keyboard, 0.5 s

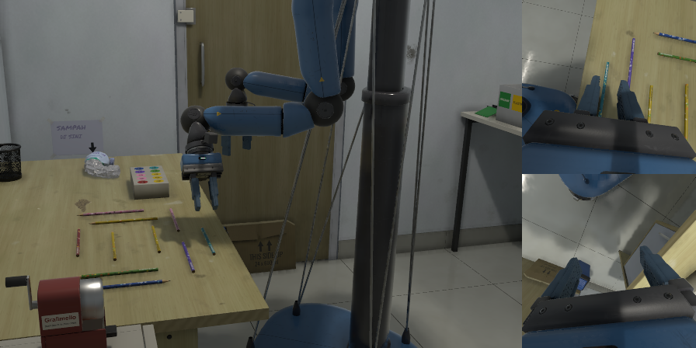R -71 484 1923, 0 100 0, -60 0 -80, 94. L -122 479 1363, 16 77 -62, -97 0 -26, 30. Base. Camera 576, 0 28 96, 100 -1 0

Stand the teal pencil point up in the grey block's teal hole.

R> f45 L> f44
